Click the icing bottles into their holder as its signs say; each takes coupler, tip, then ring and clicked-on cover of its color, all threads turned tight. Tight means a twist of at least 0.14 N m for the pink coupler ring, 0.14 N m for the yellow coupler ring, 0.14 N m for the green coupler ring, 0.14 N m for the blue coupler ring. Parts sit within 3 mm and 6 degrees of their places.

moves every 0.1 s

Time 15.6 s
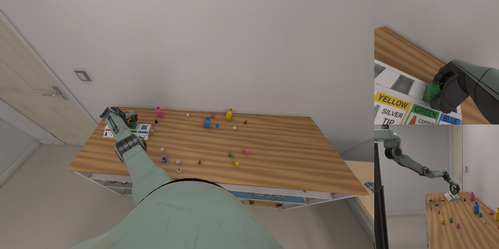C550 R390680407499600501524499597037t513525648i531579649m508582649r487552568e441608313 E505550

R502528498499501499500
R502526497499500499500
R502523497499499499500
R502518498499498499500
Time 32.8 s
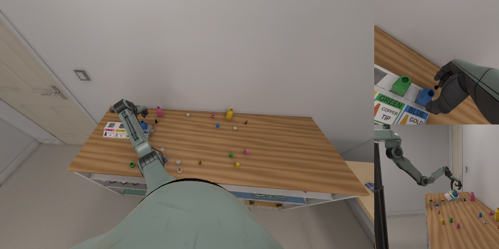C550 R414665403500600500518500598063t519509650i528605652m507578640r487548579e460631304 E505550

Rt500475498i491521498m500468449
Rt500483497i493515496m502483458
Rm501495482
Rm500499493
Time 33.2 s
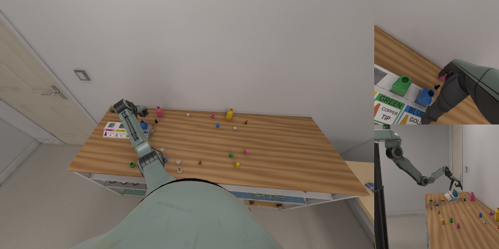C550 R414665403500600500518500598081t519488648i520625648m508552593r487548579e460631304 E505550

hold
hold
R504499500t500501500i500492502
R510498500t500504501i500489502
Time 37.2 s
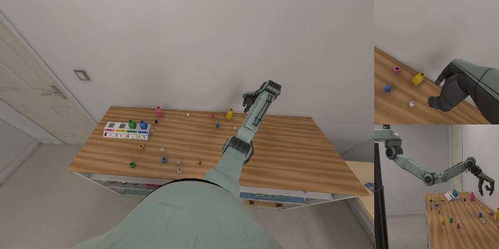C550 R598640409500600500515500599023t520527649i520586650m508553590r487548580e552614313 E505550

hold
hold
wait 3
R499500500
hold
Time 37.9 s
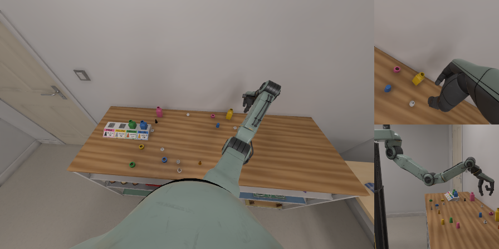C550 R597641409500600500515500599023t520527649i520586650m508553590r487548580e552615313 E505550

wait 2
R500501500
R500506500e500506500
R500512500e500512500
R500517500e500518500
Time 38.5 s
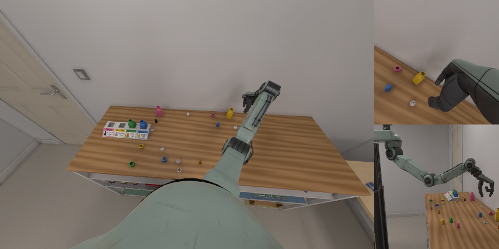C550 R597641409500600500515500599023t520527649i520586650m508553590r487548580e551615313 E505550

R500521500e500521500
R500525500e499523499
R500526500e499523499
R500523500e500522499
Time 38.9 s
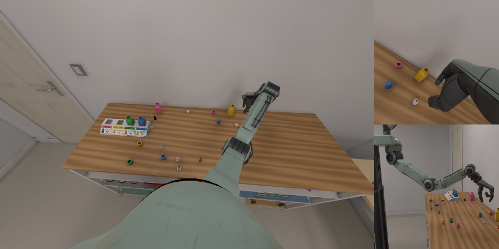C550 R597642409500600500515500599023t520527649i520586650m508553590r487548580e551615313 E505550

R500520500e500521500
R500519500e500521500
R500522500e500522500
R500522500e500522500
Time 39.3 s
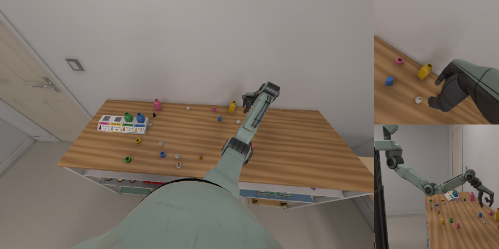C550 R597642409500600500515500599023t520527649i520586650m508553590r487548580e551615313 E505550

R499521500e500522500
R499521500e500522500
R500520500e500521500
R500521500e500521500
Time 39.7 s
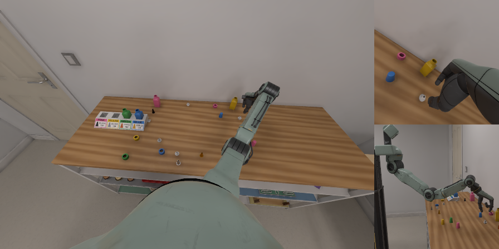C550 R597642409500600500515500599023t520527649i520586650m508553590r487548580e551615313 E505550

R500521500e500521500
R500521500e500521500
R500519500e500521500
R500516500e501520501
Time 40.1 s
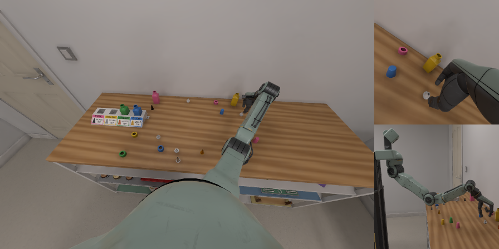C550 R597642409500600500515500599023t520527649i520586650m508553590r487548580e551615313 E505550

R500511500e501515501
R500505500
hold
hold
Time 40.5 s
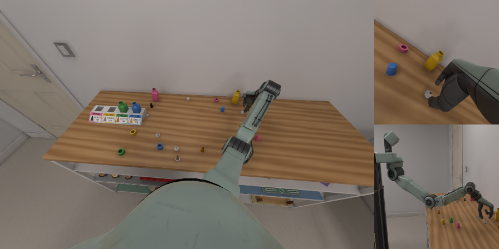C550 R597640409500600500515500599023t520527649i520586650m508553590r487548580e552614313 E505550

hold
hold
R500504500
R499507500t500504500i500497500
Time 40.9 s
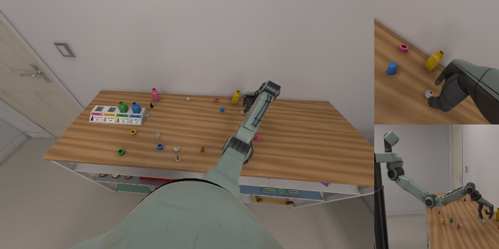C550 R597641409500600500515500599023t520527649i520586650m508553590r487548580e551615313 E505550

R499512500t500505500
R499515500i500497500
R499513500t500504500i500496500
R500508500t500503500
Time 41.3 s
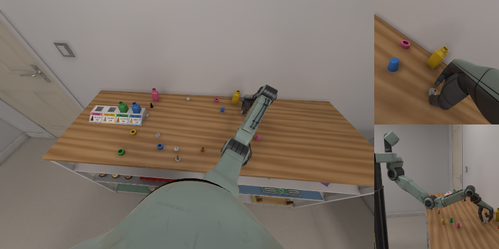C550 R597647409500600500515500599015t520533649i520581650m508553590r487548580e550617312 E505550

Rt499503500i500496500
R500501500t499504500i500496500
Ri500496500
Rt500504500i500496500
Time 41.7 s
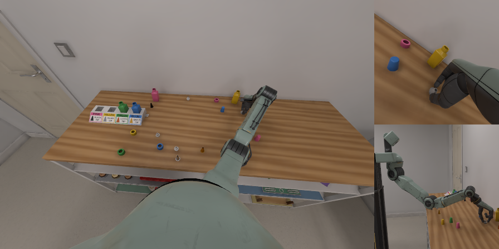C550 R597648409500600500515500599009t519537649i521577650m508553590r487548580e550617312 E505550

Rt500504500i500496500
Rt500504500i500496500
Rt500504500i500496500
Rt500501499i500498499
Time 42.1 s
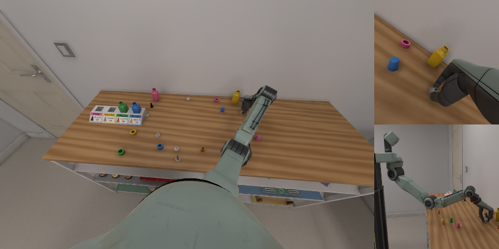C550 R597647409500600500515500599003t519541649i521573650m508553590r487548580e550617312 E505550

Rt501506498i501494498m500500498r500500498
Rt501507498i501493498m500500496r500500496
R500500500t501508498i501493498
R499496500t501508498i501492498m500500496r500500496
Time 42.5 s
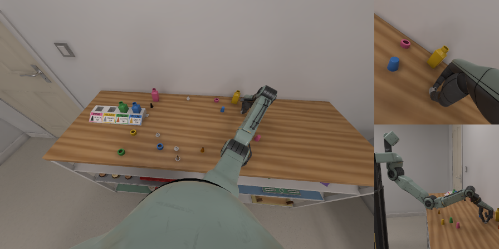C550 R597647409500600500515500599000t520542648i521571649m508553586r487548576e550617312 E505550

R498492500t500509498m500500496r500500497
R494488500m500500496r500500497
R488486500500499500500t501509498m500500496r500501497
R478486500500498500500
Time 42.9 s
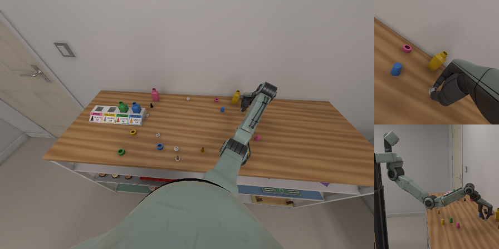C550 R593642409500600500514500599000t519543648i521571650m508553581r487549572e549617313 E505550

R469486500500498500500i501491497m500500497r500501497
R461486499500497500500m500500497r500501497
R453486500500496500500
R448488500499496501500m500501497r500501498
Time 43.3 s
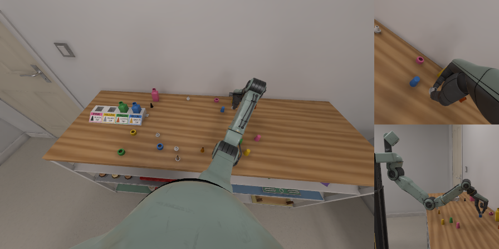C550 R575636409501600501510499600000t519543648i521571650m508554577r487550568e542622313 E505550

R446489500499496501500
R446490499499496501500
R445490499499496501500
R444490500499496500500
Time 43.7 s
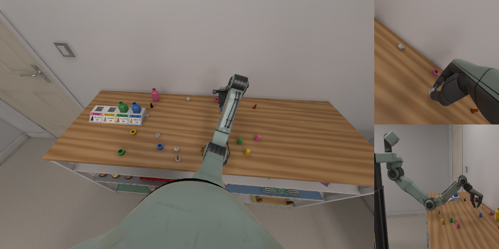C550 R551631408500600500504500600000t519543648i521571650m508554576r487551567e531627314 E505550

R445491500500496500500
R445492500500495501500
R446492499499495501500
R446491499499496500500
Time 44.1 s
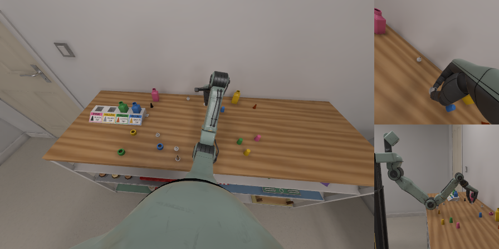C550 R526627407501600500497500600000t519543648i521571650m508554576r487551567e520629316 E505550

R445492500500496500500
R445493500500496501500
R446493500500496501500
R446493499500496500500
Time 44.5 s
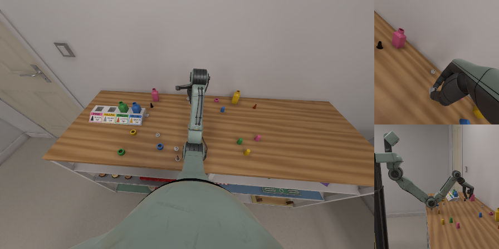C550 R502624407500600500491500600000t519543648i521571650m508554576r487551567e508629318 E505550

R446492499499496501500
R445492500499496501500
R445493500500496500500
R446494499500495500500
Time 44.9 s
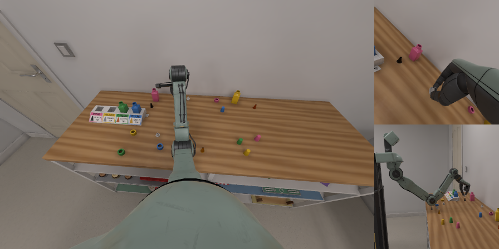C550 R478621406500600500485500599000t519543648i521571650m508554576r487551567e495627319 E505550

R446493499500495501500
R446493499500496501500
R446494499500496500500
R446494500501496500500
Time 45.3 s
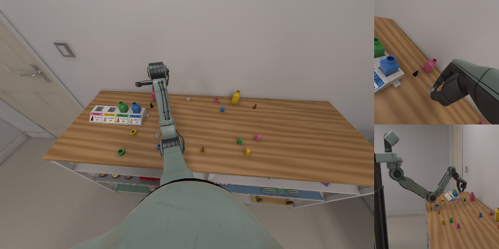C550 R454618406500600499479501598000t519543648i521571650m508554576r487551567e482623320 E505550

R445494500501496501500
R446495499500496501500
R446495499500496500500
R446496499501496500500
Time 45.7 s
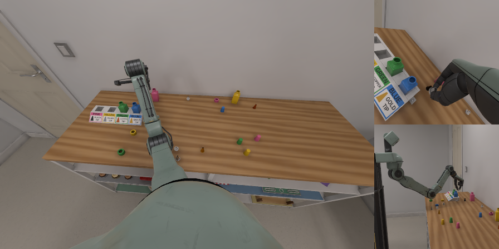C550 R429616405500600500473501596000t519543648i521571650m508554576r487551567e469618320 E505550

R446496499501496501500
R446497499500496501500
R448498500500496500500
R453500500501496500500
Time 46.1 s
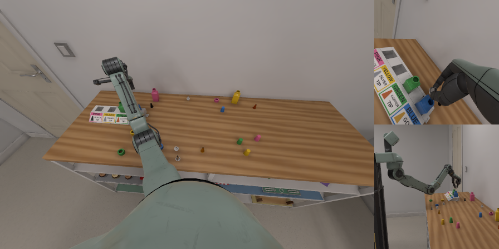C550 R406615405501600499467501594000t519543648i521571650m508554576r487551567e457610320 E505550

R459502499501497501500
R469505500501498501500
R478506501
R487507500
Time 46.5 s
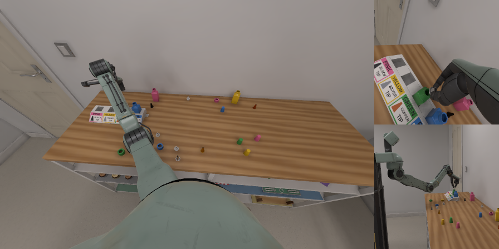C550 R393617404501600500464500593000t519543648i521571650m508554576r487551567e450605318 E505550

R494505500500499501500
R498503500
hold
hold
hold
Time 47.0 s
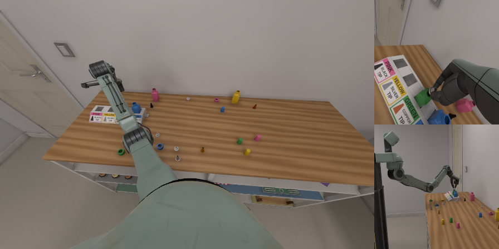C550 R392618404500600500464500593000t519543648i521571650m508554576r487551567e449605318 E505550

hold
hold
hold
R501499500
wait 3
R501502499
R501504499
